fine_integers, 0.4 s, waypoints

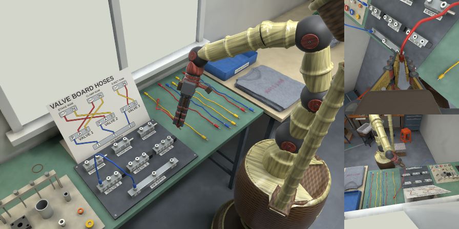R 462 159 200, 1 48 -87, 31 -83 -46, 12. Base. Camera 23 892 1049, 39 -61 -69, -84 -54 -1
46214,15920,19952,-26097,-4034,-1221,1184,0,0,0

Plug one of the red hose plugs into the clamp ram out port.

58233,24951,19641,-24958,-7078,-6711,0,0,0,2
